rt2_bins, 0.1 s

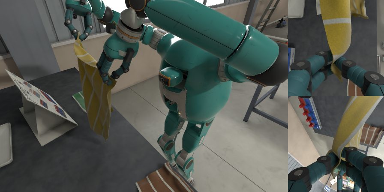R 508 -95 1346, 39 55 -74, -90 5 -43, 0, tips 0 -4 146, 12 5 148, -12 4 147. L 506 115 1272, 25 -43 -87, -96 -2 -27, 0, tips 0 6 146, 12 -4 148, -12 -3 147. Base. Camera 667 527 1513, -45 -67 -59, -81 58 -4

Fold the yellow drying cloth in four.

0 128 127 127 132 128 132 255 128 128 128 128 128 128 128 128 128 128 130 135 136 124 131 255 128 128 128 128 128 128 128 128 128 128 128 128
